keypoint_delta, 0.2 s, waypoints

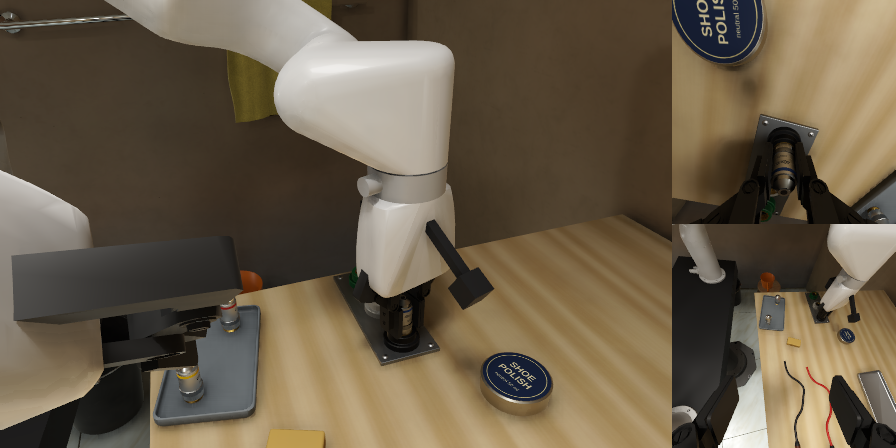R -108 120 132, 1 69 73, 98 -15 13, 89. L 61 359 450, 0 100 0, -83 0 -55, 23. Camera 409, -2 48 88, 100 4 0

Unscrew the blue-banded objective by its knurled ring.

R500500500 L501500499535500505466500497
